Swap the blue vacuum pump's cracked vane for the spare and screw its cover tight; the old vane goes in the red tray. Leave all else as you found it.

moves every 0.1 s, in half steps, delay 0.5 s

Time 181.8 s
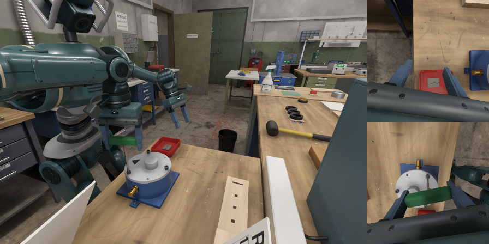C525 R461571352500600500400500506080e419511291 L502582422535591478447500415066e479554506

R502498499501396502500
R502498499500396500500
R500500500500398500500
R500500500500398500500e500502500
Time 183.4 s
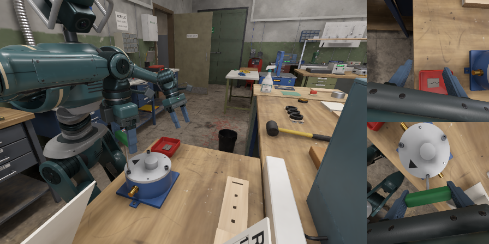C525 R462569352500600500577500436080e419512291 L502582422535591478447500415066e479554506

R498500501501398502500e500500500
R498500501501398502500
R500500500500398500500
R500500500500398500500
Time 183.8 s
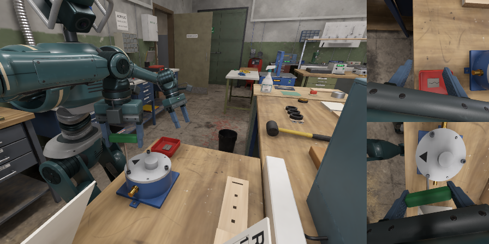C525 R462569353500600500600500507080e419513291 L502582422535591478447500415066e479554506

R497500499500398500500e498498501
R499498498500398500500
R500498500500398500500
R500502500501402502500
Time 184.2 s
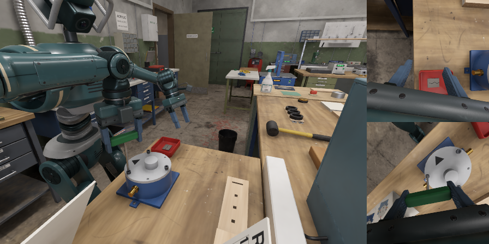C525 R461569353500600500567500574080e420514291 L502583422535591478447500415066e479554506

R500508500500422500500
R500514500500450500500
R500512500500476500500
R500506500500492500500
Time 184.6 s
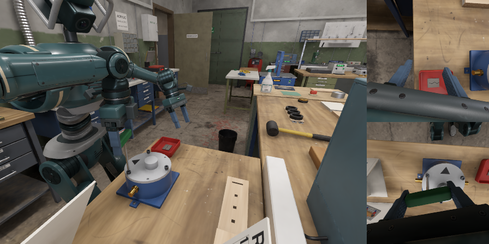C525 R461569353500600500497500600080e419514290 L502582422535591478447500415066e479554506

hold
R500502500
R500502500500508500500
R500502500500546500500e501494502
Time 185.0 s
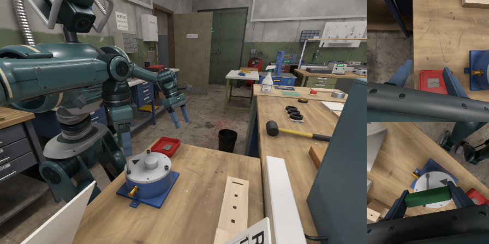C525 R461570352500600500449500586080e420516290 L502582422535591478447500415066e479554506

R501502502500586500500
R501502502500606500500
R501502502502610499500e498496501
R501502502502610499500
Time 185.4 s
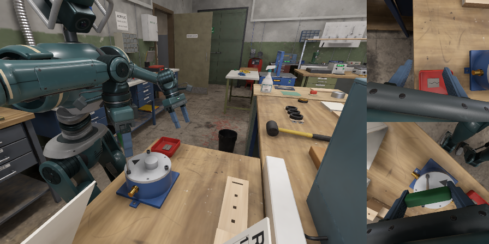C525 R461571352500600500448500586080e420516290 L502583422535591478447500415066e479554506

R501502502502610499500
R501502502502610499500
R501502502502610499500e498494501
R501502502502610499500
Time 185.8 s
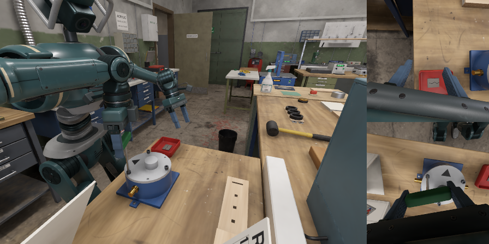C525 R461571353500600499508501600080e420516290 L502583422535591478447500415066e479554506

R501502502502610499500
R501502502502610499500
R501502502502610499500e498496501
R501502502501610497500
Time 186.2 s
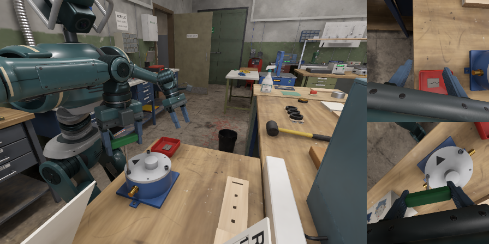C525 R461571352500600499578501562080e420515290 L502582422535591478447500415066e479554506

R501502502501610497500
R501502502502608499500e498496501
R501502502502608499500
R500502500501610497500
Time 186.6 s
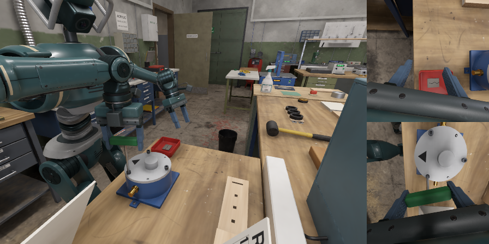C525 R462571352499600499599500485080e420514291 L502582422535591478447500415066e479554506

R500502500501610497500e492496497
R500502500501610497500
R501502502501610497500
R501502502502608499500
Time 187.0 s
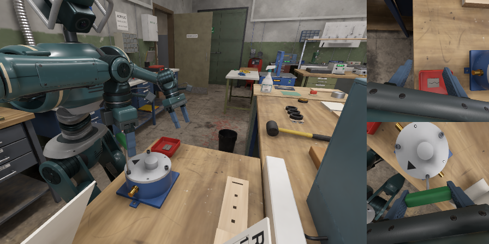C525 R462571352499600499557500418080e420513291 L502582422535591478447500415066e479554506

R501502502502608499500e498496501
R501502502501610497500
R501502502499610498500
R500502500501610497500
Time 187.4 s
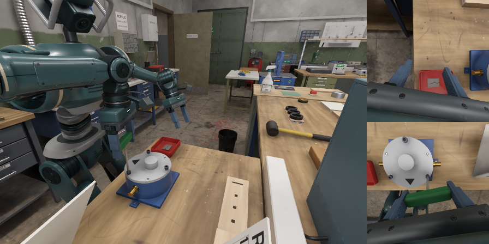C525 R461571352500600499478499402080e419512291 L502583422535591478447500415066e479554506

R500502500501602497500e496494502
R500502500502564499500
R501502502500522500500
hold
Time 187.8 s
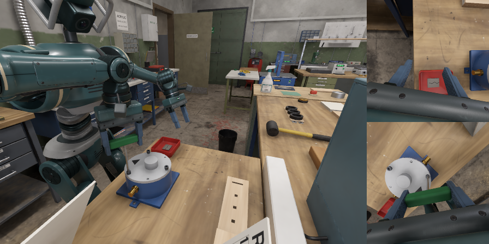C525 R461571352500600499414499449080e419512291 L502582422535591478447500415066e479554506

hold
R500494500502482499500
R500488500502462499500
R502488499500430500500
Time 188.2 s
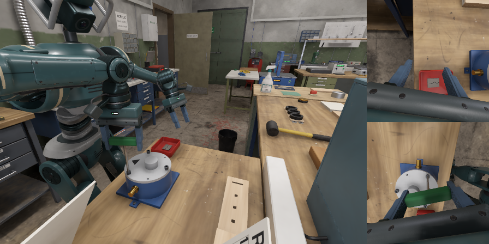C525 R461571352500600500400500506080e419511291 L502582422535591478447500415066e479554506

R502494499500404500500
R502498499501396502500e500500500
R502500499501396502500
R501498502500396500500
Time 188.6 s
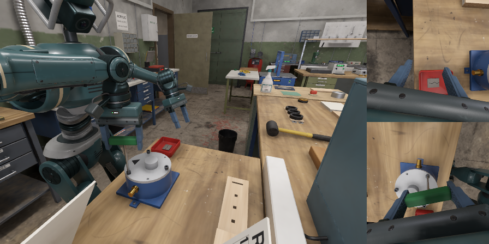C525 R461570352500600500400500497080e419511291 L502583422535591478447500415066e479554506

R500500500500398500500
R500500500500398500500e500500500
R502500499500398500500
R501500502500398500500
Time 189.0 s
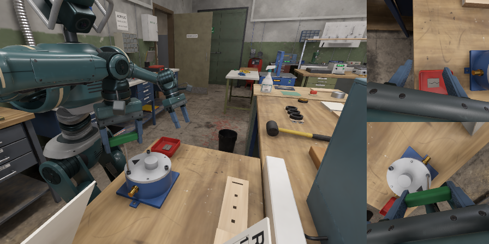C525 R461569352500600500425500434080e418511291 L502583422535591478447500415066e479554506

R500500500500398500500
R500500500501396502500e500498500
R501500502501396502500
R501498502500398500500
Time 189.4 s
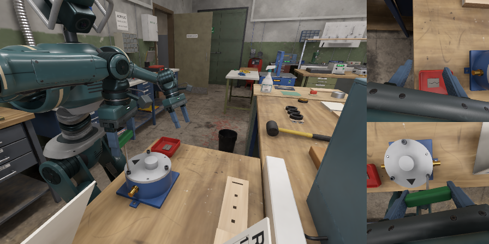C525 R462569352500600500492500400080e419512291 L502582422535591478447500415066e479554506

R498500501500398500500
R498500501500398500500
R500500500501398502500e500498500
R501498502501398502500
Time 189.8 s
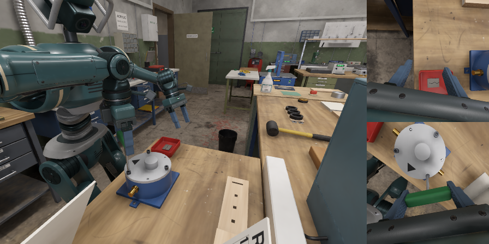C525 R462569352500600500564500423080e419513291 L502582422535591478447500415066e479554506

R501498502500398500500
R498500501500398500500
R497500499500396500500
R499500498501396502500e501500502
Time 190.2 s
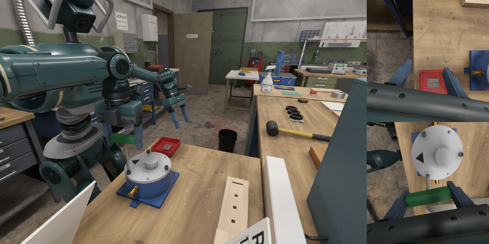C525 R461569353500600500599500489080e420514290 L502583422535591478447500415066e479554506

R500500500501398502500
R500500500500398500500
R498500501500398500500
R498500501500398500500e500500500
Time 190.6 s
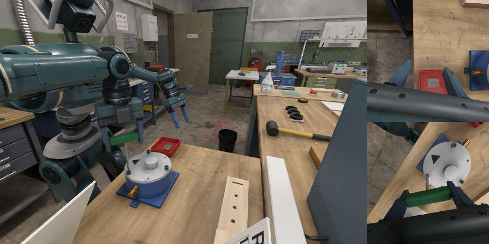C525 R461569353500600500579500561080e420514290 L502583422535591478447500415066e479554506

R500500500500402500500
R499508498500424500500
R499516498500450500500
R500512500500474500500
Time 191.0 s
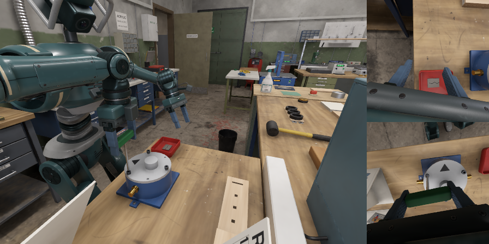C525 R461569353500600500514500599080e420515290 L502583422535591478447500415066e479554506

hold
hold
R501502502500544500500
R501502502500588500500e499494498
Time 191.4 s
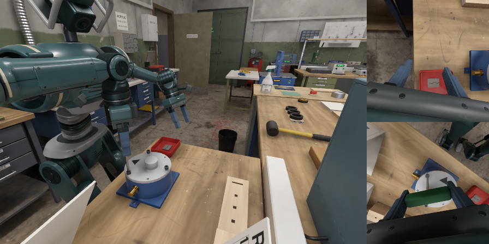C525 R461570352500600500453500588080e419516290 L502583422535591478447500415066e479554506

R501502502502606499500
R501502502502608499500
R501502502502606499500
R501502502502606499500e498494501
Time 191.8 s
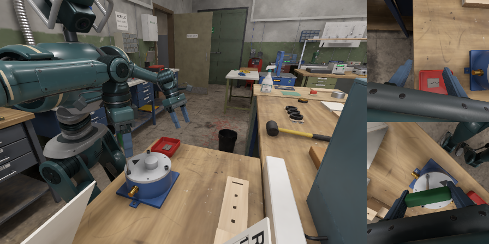C525 R461571352500600500450500587080e420517290 L502583422535591478447500415066e479554506

R501502502502606499500
R501502502502606499500
R501502502502606499500
R501502502502606499500e498496501
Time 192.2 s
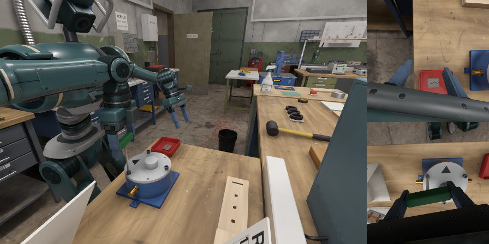C525 R461571353500600499525501597080e420516290 L502583422535591478447500415066e479554506

R501502502502606499500
R501502502502606499500
R501502502502606499500
R501502502501606497500e494496496
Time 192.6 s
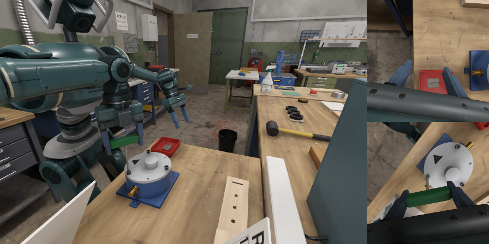C525 R461571352500600499586501551080e420515290 L502582422535591478447500415066e479554506

R500502500501606497500
R500502500501606497500
R500502500502606499500e495496498
R501502502502606499500
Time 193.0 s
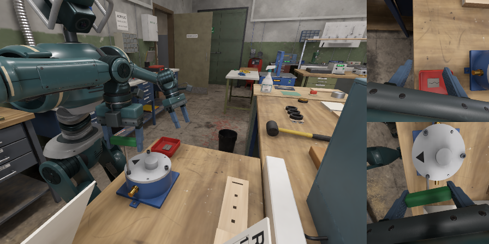C525 R462571352499600499597500474080e420515291 L502582422535591478447500415066e479554506

R501502502501606497500
R501502502501606497500
R500502500501606497500e492496497
R500502500502606499500
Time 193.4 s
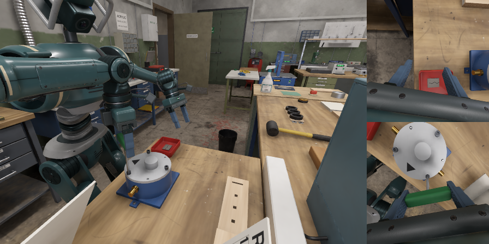C525 R461571352500600499549500413080e420514291 L502582422535591478447500415066e479554506

R500502500502606499500
R501502502499600498500
R501502502499566498500
hold
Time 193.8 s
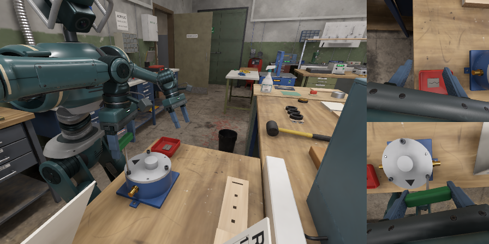C525 R461571352500600499473499404080e420514291 L502583422535591478447500415066e479554506

hold
hold
R500502500502532499500e496494502
R500502500502558499500
